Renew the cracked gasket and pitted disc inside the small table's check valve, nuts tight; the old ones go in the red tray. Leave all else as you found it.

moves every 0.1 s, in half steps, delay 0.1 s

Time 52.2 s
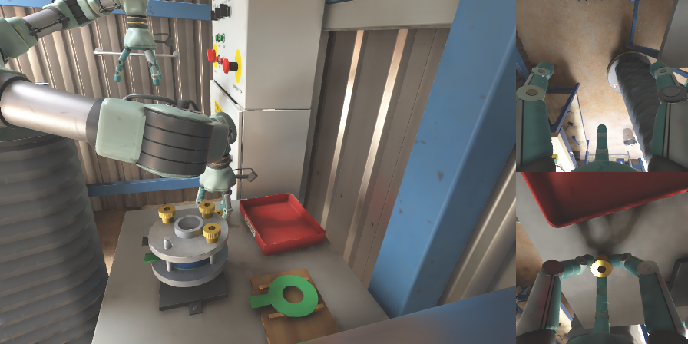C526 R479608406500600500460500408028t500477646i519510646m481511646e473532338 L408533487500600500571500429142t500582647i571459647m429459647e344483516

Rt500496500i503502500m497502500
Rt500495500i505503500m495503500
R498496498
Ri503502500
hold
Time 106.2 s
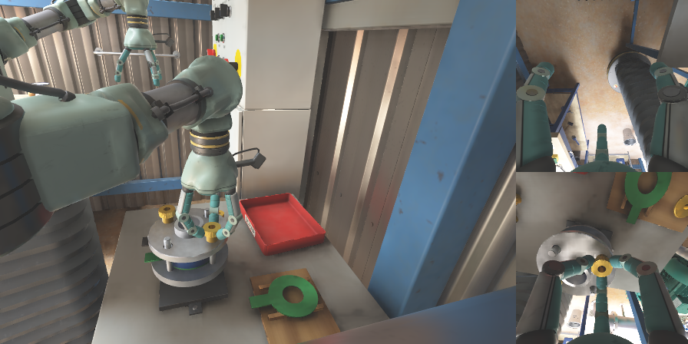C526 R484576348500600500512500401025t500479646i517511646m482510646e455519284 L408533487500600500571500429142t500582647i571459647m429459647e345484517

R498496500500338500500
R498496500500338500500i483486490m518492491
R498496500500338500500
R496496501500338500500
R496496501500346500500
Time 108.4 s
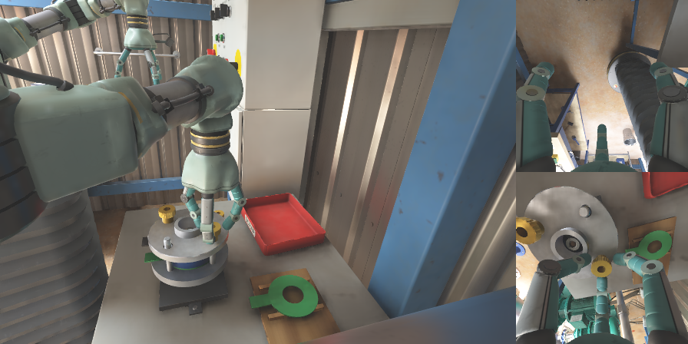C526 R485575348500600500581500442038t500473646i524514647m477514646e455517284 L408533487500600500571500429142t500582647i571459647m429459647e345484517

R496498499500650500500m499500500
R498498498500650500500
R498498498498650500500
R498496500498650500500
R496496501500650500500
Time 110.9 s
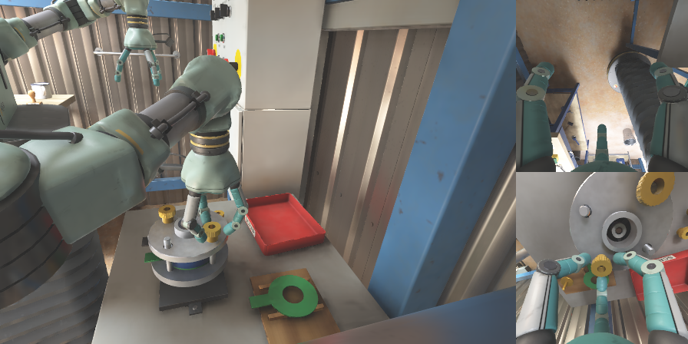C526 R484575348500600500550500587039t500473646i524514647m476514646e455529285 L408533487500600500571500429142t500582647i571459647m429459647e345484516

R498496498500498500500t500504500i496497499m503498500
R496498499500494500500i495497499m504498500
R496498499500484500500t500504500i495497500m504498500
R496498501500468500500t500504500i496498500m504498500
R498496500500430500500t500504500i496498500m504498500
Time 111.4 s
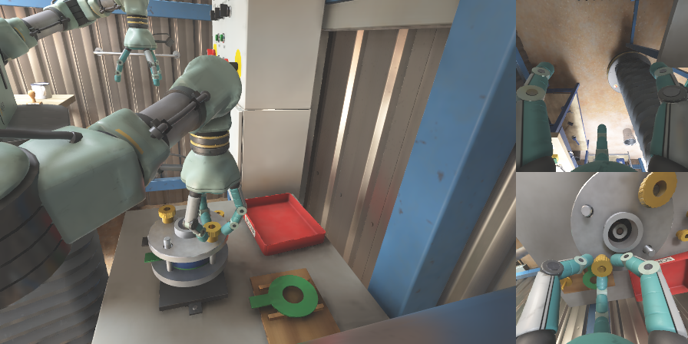C526 R484575348500600500546500589030t500477646i520511647m480512646e455529285 L408533487500600500571500429142t500582647i571459647m429459647e345484516

R498496500500390500500t500501500i499500500m502499500
R498496500500360500500t500505498i493495497m507496497
R498496500500344500500t500511495i486491493m514493493
R498496500500340500500t500515493i481487489m519490490
R498496500502338500500t500515493i482488489m518491490
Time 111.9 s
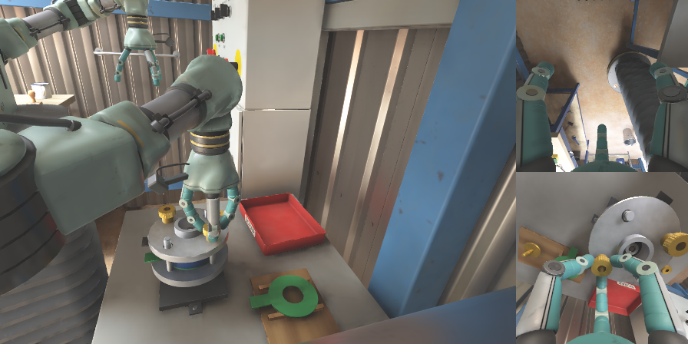C526 R484575348499600500467500594026t500479646i518511647m482510646e455526285 L408533487500600500571500429142t500582647i571459647m429459647e345484516

R498496500502338500500
R498496500502338500500
R498494500500338498500i483488490
R498494500500338498500
R498494500500338500500
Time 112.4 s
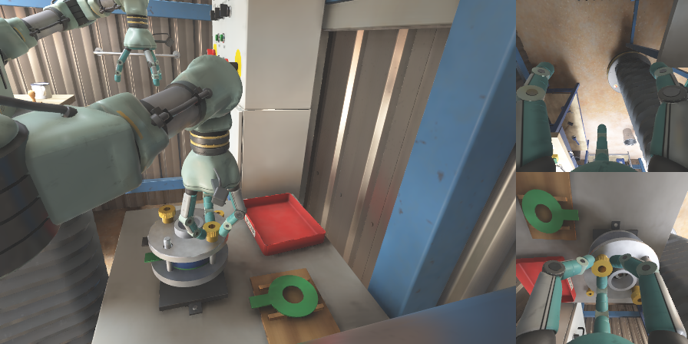C526 R484575348500600500401500511025t500479646i517511646m482510646e455523284 L408533487500600500571500429142t500582647i571459647m429459647e345484516

R498494500500338500500
R498494500500336500500
R498494500502336500500
R498494500502338500500i483487490
R498494500500338500500
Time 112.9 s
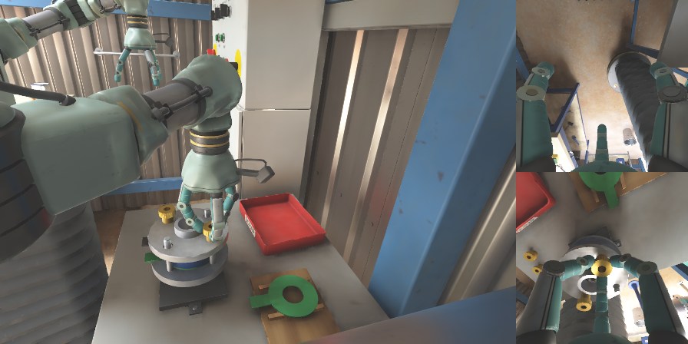C526 R484575348500600500447500415025t500479646i517511646m482510646e455520284 L408533487500600500571500429142t500582647i571459647m429459647e345484516

R498494500500338500500
R498494500500338500500
R498494500500338500500
R498494500500338500500
R498494500500338500500
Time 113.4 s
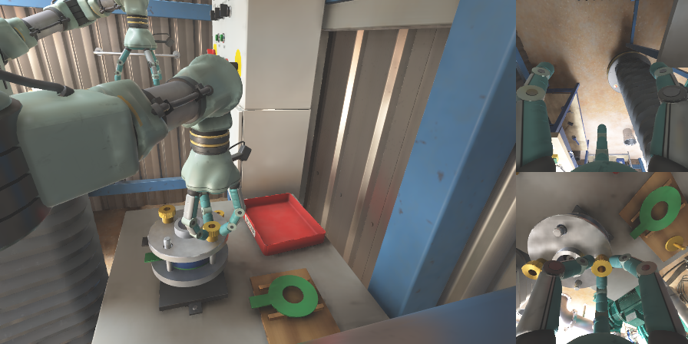C526 R484575348500600500553500415025t500479646i517511646m482510646e455518284 L408533487500600500571500429142t500582647i571459647m429459647e345484516

R498494500500338500500i484486490m517492491
R496494501500336500500
R496494501500344500500
R496494501500386500500
hold
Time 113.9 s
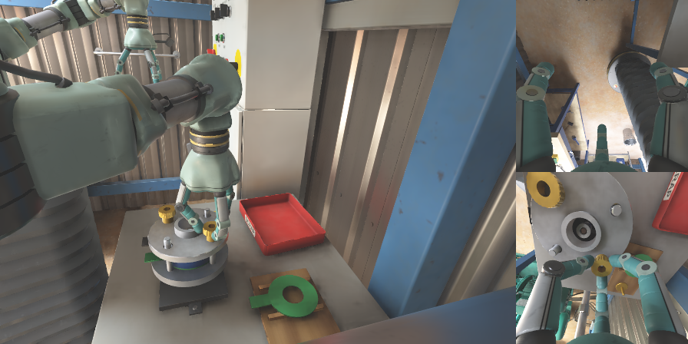C526 R484575348500600500600500510025t500479646i518510646m482510646e455517284 L408533487500600500571500429142t500582647i571459647m429459647e345484516

hold
R496494501500492500500
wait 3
Rt500507497i491493495m509495496
R496494501500504500500t500501500i499500500m501500500
R496494501500514500500t500498500i501501500m499501500
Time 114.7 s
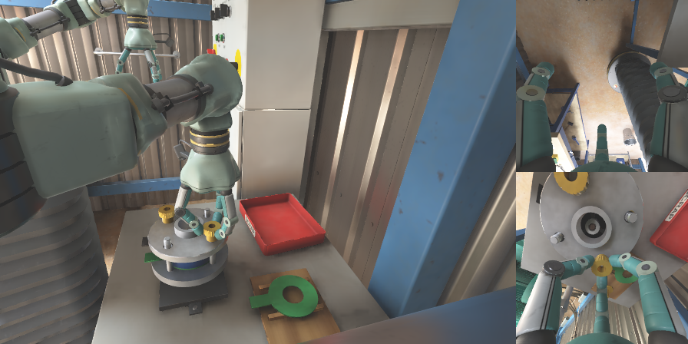C526 R484575348500600500596500528025t500479646i518510646m482510646e455516284 L408533487500600500571500429142t500582647i571459647m429459647e344484517

R496496501500532500500t500497500i502501500m498501500
R498496500500568500500t500496499i503501499m497501499
R498498500500604500500t500497500m497501500e506500507
R498498500500632500500
R498498500500644500500i503502500m498501500
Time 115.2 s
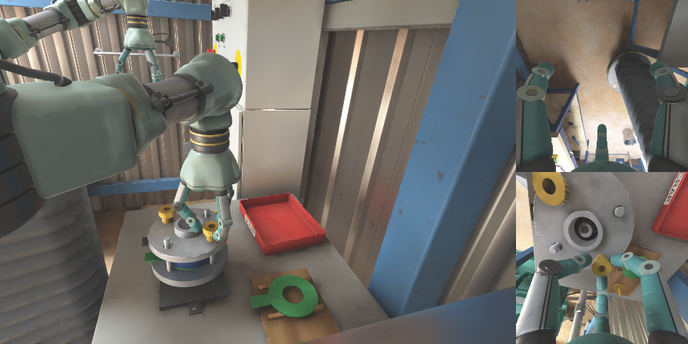C526 R484575348500600500600500497033t500474646i521512646m479512646e455517284 L408533487500600500571500429142t500582647i571459647m429459647e345484517

R498498500500648500500t500499500
R496498499500650500500
R496498499500650500500m499501500
R496496501500650500500
R498496500500650500500
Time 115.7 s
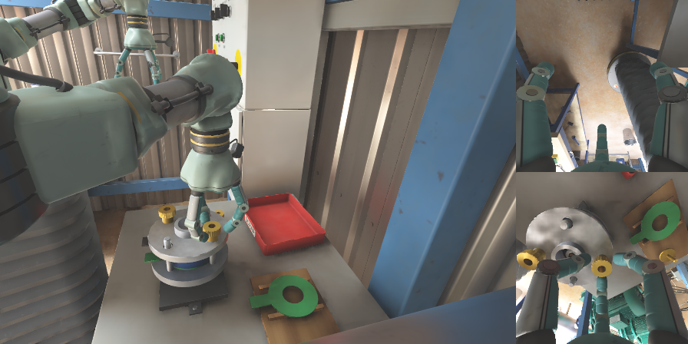C526 R484575348500600500550500414038t500473646i524514646m477513646e455518284 L408533487500600500571500429142t500582647i571459647m429459647e345484517

R498498500500650500500
R498498500500650500500
R496498501500650500500
R496498501498648500500
R496496501498648500500
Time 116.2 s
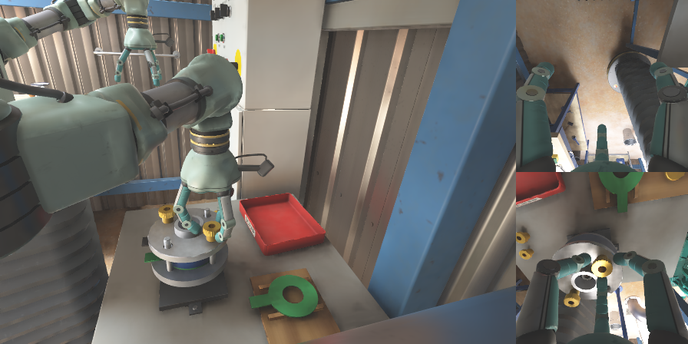C526 R484575348500600501451500413039t500473646i524514646m476514646e455520284 L408533487500600500571500429142t500582647i571459647m429459647e345484517

R498496500498650500500
R498498500500650500500
R498498500500650498500
R498498500500650498500
R496498499500650500500
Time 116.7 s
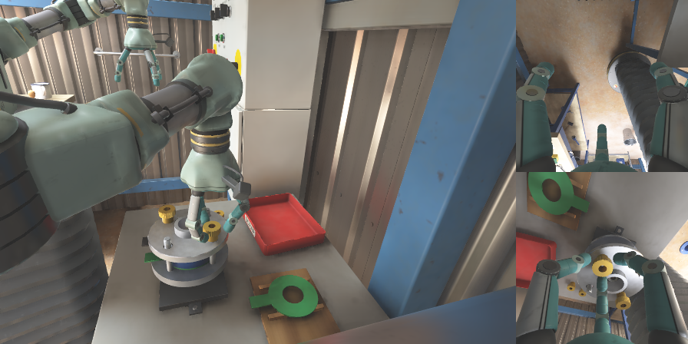C526 R485575348500600500400500498039t500473646i524514646m476514646e455523284 L408533487500600500571500429142t500582647i571459647m429459647e345484517

R498498498500650500500
R496498499500650500500e504510507
R498496500500650500500
R498496500500650500500
R498496500500650500500
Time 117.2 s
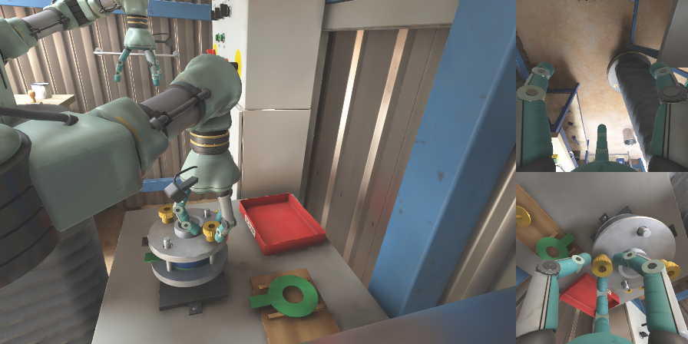C526 R484575348500600500447500585039t500473646i524514646m476514646e455525285 L408533487500600500571500429142t500582647i571459647m429459647e345484517

R496498501500650500500
R496498501500642500500
R496498501500602500500
R498498500500558500500
hold
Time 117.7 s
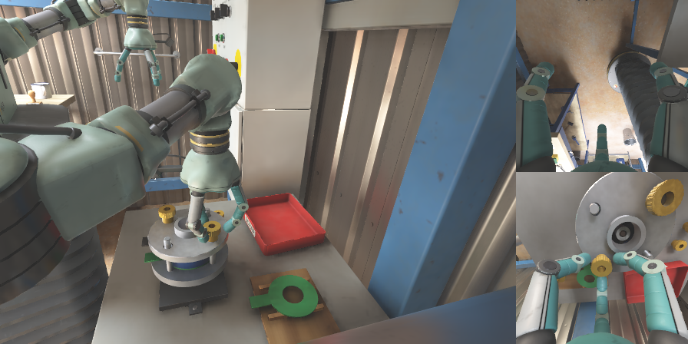C526 R484575348500600500541500591039t500473646i524514646m476514646e455528285 L408533487500600500571500429142t500582647i571459647m429459647e345484517

hold
hold
hold
R496496499500498500500t500504500i494497500m503498500
R496496499500494500500i492496500
R496496499500484500500t500504500i496498500m503498500
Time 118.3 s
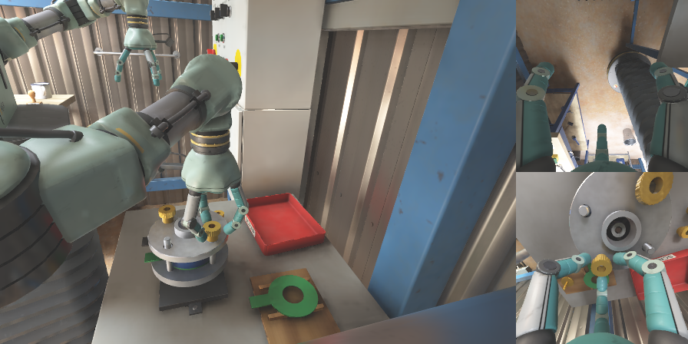C526 R484575348500600500550500587037t500474646i523513646m477514646e455529285 L408533487500600500571500429142t500582647i571459647m429459647e345484517

R498498500500468500500t500504500i496498500m504498500
R498498500500430500500t500499500i501500500
R498498500500390500500t500499500m504498500
R498496500500360500500t500503499i496497499m502498499
R498496498500346500500t500510497i488493495m509495495
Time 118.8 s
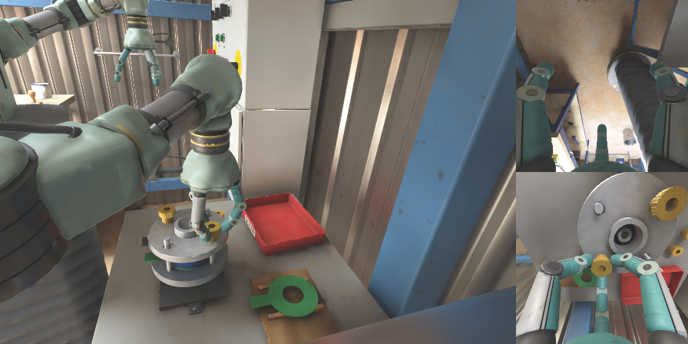C526 R484575348500600500519500598030t500476647i520512647m481511647e455527285 L408533487500600500571500429142t500582647i571459647m429459647e345484517

R496496499500340500500t500515494i482489490m517491491
R498496498502338500500t500515493i481487489m518491490
R498496500502338500500
R498494500502338500500t500514494
R498494500500338498500
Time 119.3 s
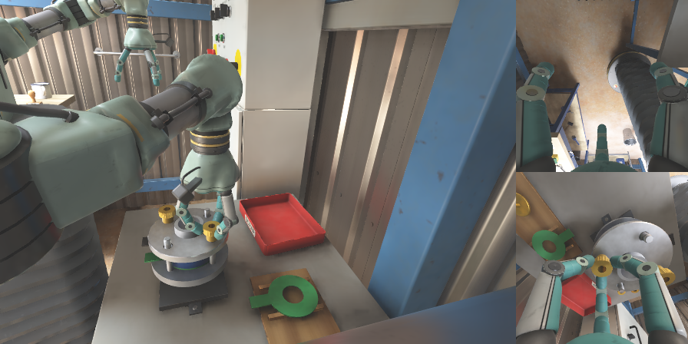C526 R484575348499600500422500563025t500479646i517512646m482509646e455524284 L408533487500600500571500429142t500582647i571459647m429459647e345484517

R498494500500338498500
R498494500500338500500
R498494500500338500500
R498494500500336500500
R498494500502336500500
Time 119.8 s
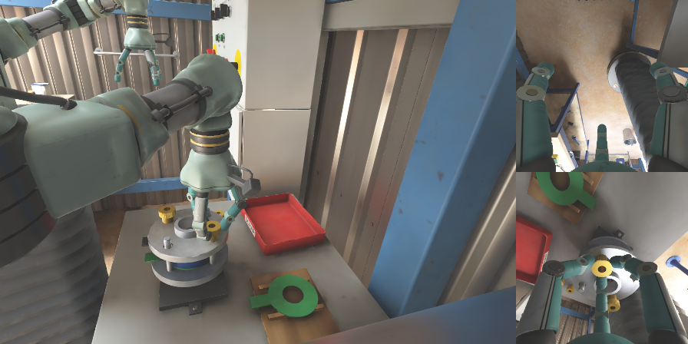C526 R484575348500600500410499457025t500479646i517512646m482510646e455521284 L408533487500600500571500429142t500582647i571459647m429459647e345484517

R498494500502338500500t500513494i483486490m519492491
R498494500500338500500
R498494500500338500500
R498494500500338500500
R498494500500338500500
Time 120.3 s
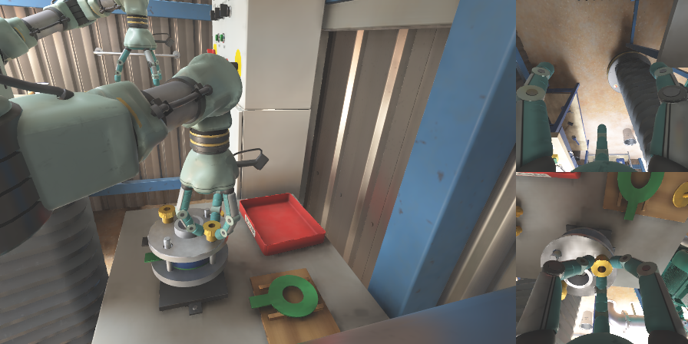C526 R484575348500600500500500400025t500479646i517512646m482510646e455519284 L408533487500600500571500429142t500582647i571459647m429459647e345484517

R498494500500338500500
R498494500500336500500
R498494500500336500500
R498494500502338500500
R496494501502346500500i483486490m519493491
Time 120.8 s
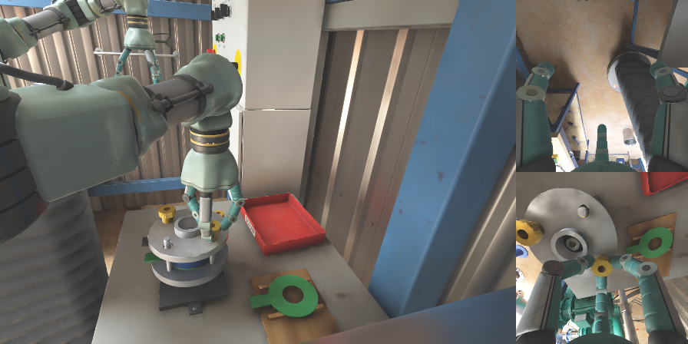C526 R484575348500600500590500457025t500479646i517512646m482509646e455517284 L408533487500600500571500429142t500582647i571459647m429459647e345484517

R496494501500388500500
R496494501500436500500
hold
hold
hold
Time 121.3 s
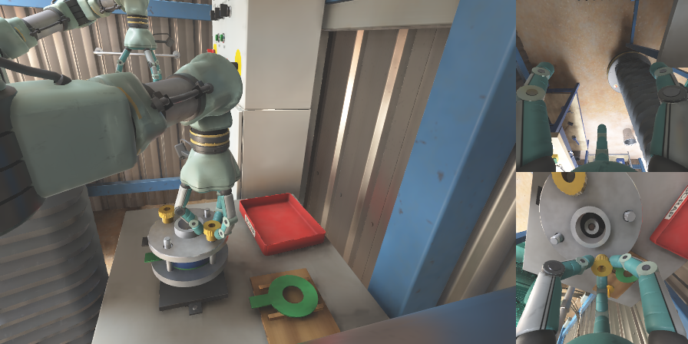C526 R484575348500600500596500526025t500479646i518511646m483510646e455516284 L408533487500600500571500429142t500582647i571459647m429459647e345484517

hold
Rt500507497i491493495m509496496
R496496501500502500500t500499500i499500500m501500500
R496496501500514500500t500498500i501501500m499501500
R496496501500532500500t500498500i502501500m498501500
R496496501500572500500t500497500i503501500m497502500
R498496500500610500500t500497500i503501500
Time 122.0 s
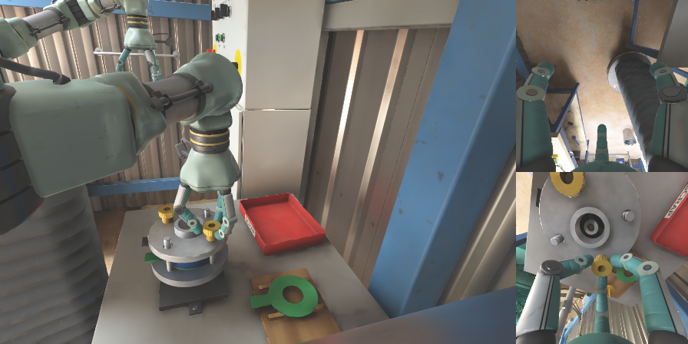C526 R484574348500600500598500521030t500476646i519513647m480511647e455516284 L408533487500600500571500429142t500582647i571459647m429459647e344484517

R498498500498638500500t500498500e505502505
R498498500498652500500i502501500m498501500
R498498500500656500500t500499500i502501500
R498496500500658500500
R496496501500658500500
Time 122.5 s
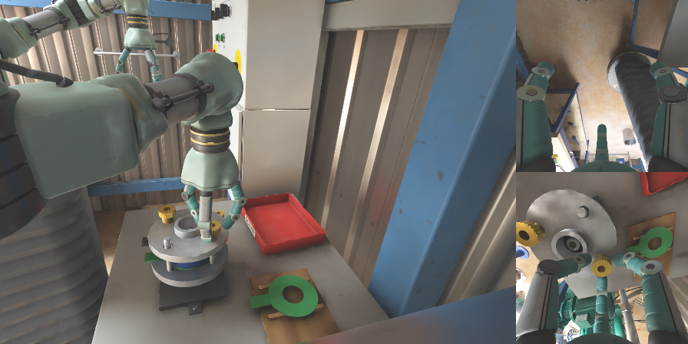C526 R484574348500600500578500437037t500474646i523514647m477513647e455517284 L408533487500600500571500429142t500582647i571459647m429459647e345484517

R496496501500658500500
R496498501500658500500
R498498498500658500500m499500500
R498498500498658500500
R498496500498658500500
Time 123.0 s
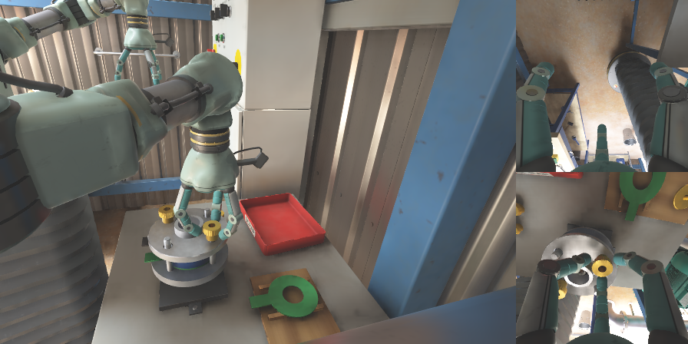C526 R484574348500600500480500402038t500473646i524514647m477513647e455519284 L408533487500600500571500429142t500582647i571459647m429459647e345484517

R496496501498658500500
R498496500500658498500
R496498501500658498500
R496498501500658500500
R498498500500660500500
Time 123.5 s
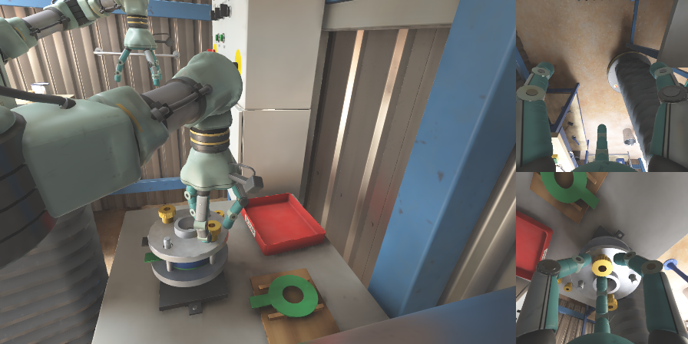C526 R484574348500600500404500473039t500473646i524514647m476513647e455522284 L408533487500600500571500429142t500582647i571459647m429459647e345484517

R498498498500660500500
R498498498500658500500
R498496498500658500500e504510507
R496496501500658500500
R496496501500658500500
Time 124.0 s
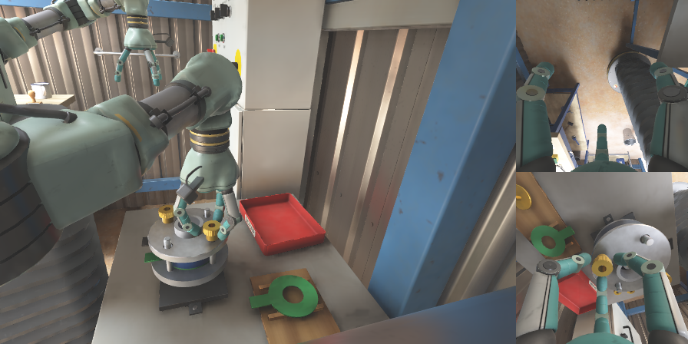C526 R484574348500600500432500574039t500473646i524514647m476513647e455525284 L408533487500600500571500429142t500582647i571459647m429459647e345484517

R496498501500658500500
R498498500500658500500
R498498500500658500500
R498498500500650500500
R498498498500610500500
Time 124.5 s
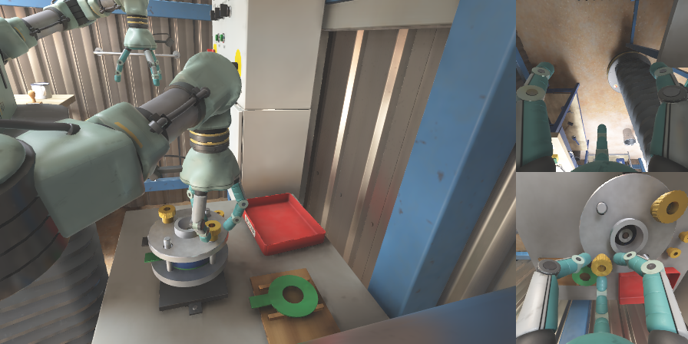C526 R484574348500600500534500594039t500473646i524514647m476513647e455528285 L408533487500600500571500429142t500582647i571459647m429459647e345484517

R496496499500564500500
hold
R496496501
hold
hold
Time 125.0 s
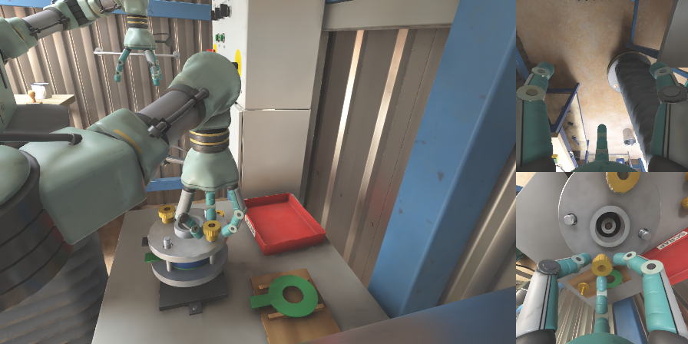C526 R484574348500600500575500567039t500473646i524514647m476513647e455530286 L408533487500600500571500429142t500582647i571459647m429459647e345484517

R498498500500498500500t500504500i495497499m505498500
R498498500500494500500
R498498500500484500500t500504500i495497500
R498496500500468500500t500504500i496497500m505497500
R498496498500430500500t500499500i499499500m502499500
R498496498500390500500t500505498i494496497m507496497
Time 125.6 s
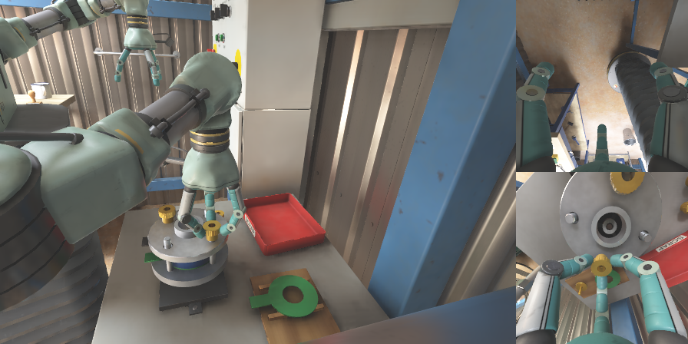C526 R484574348500600500569500572029t500477647i519512647m481511647e455529286 L408533487500600500571500429142t500582647i571459647m429459647e345484517

R498498498500362500500t500511495i487492492m514493492
R496498501500350500500t500515493i482488489m519490489
R496496501500344500500
R496496501500342500500m517491491
R498494498500342500500i484489491
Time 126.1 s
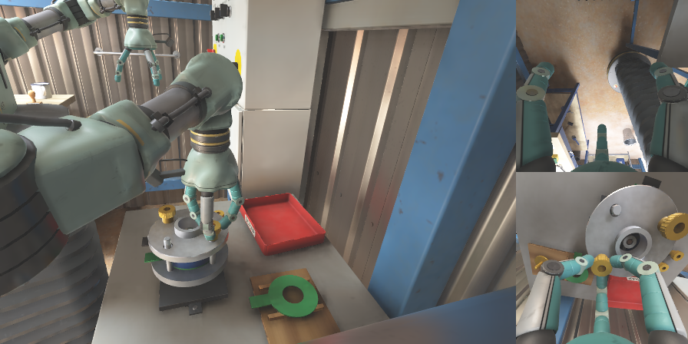C526 R484575348500600500489500599025t500478646i517511646m482510646e455526285 L408533487500600500571500429142t500582647i571459647m429459647e345484517

R498496498502342500500
R498496498502342500500i484488491
R498496500502342500500
R498496500500340498500
R498496500500340498500
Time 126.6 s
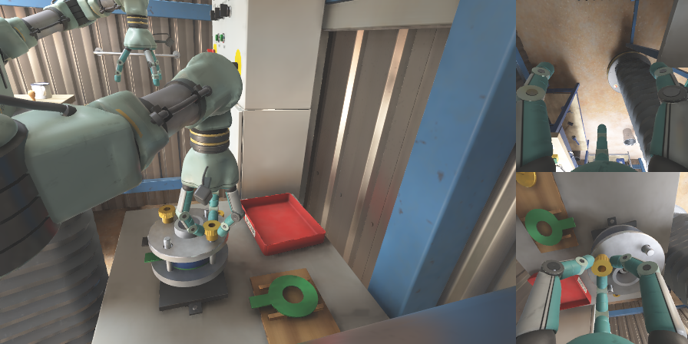C526 R484575348500600500407499536025t500479645i518511646m483510646e455523284 L408533487500600500571500429142t500582647i571459647m429459647e345484517

R498496500500342500500
R498494500500342500500
R500494500500342500500
R498496500502340500500
R498496500502342500500
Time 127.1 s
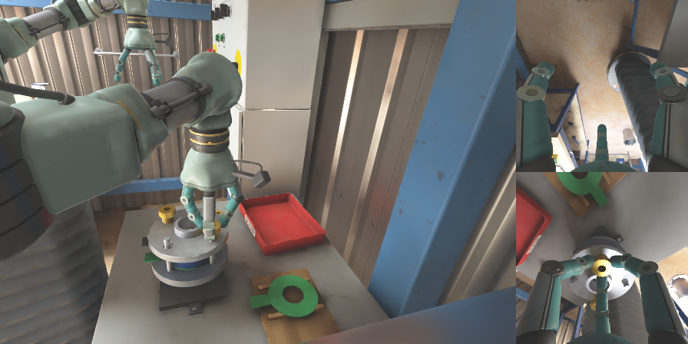C526 R484574348500600500426500433025t500479645i518511646m483510646e455520284 L408533487500600500571500429142t500582647i571459647m429459647e345484517

R498496500502342500500
R498496500500342500500
R498496502500340500500
R498496502500340500500
R498494502500340500500
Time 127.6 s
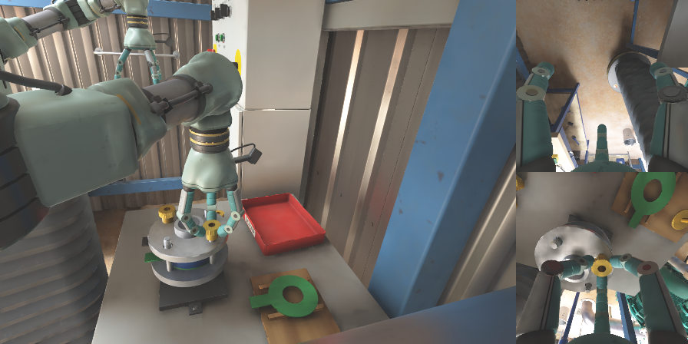C526 R484574348500600500526500403025t500479645i517511646m482510646e455518284 L408533487500600500571500429142t500582647i571459647m429459647e345484517

R498496502502342500500
R498494502502342500500t500513495i484487491m518492491
R496492501500342500500
R496490501500350500500
R496490501500390500500
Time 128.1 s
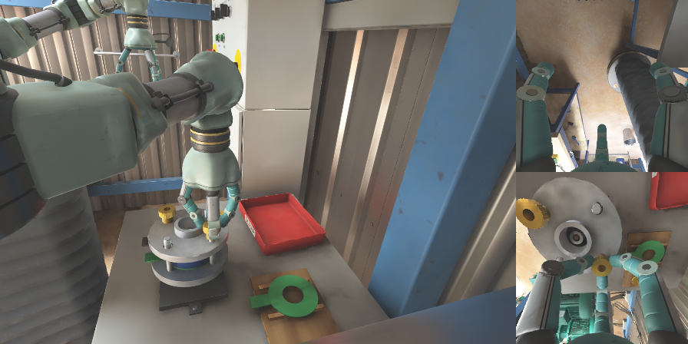C526 R485574348500600500598500479025t500478646i518510646m483511646e455516284 L408533487500600500571500429142t500582647i571459647m429459647e345484517

R496492501500436500500i482490490m515491492
hold
hold
hold
hold
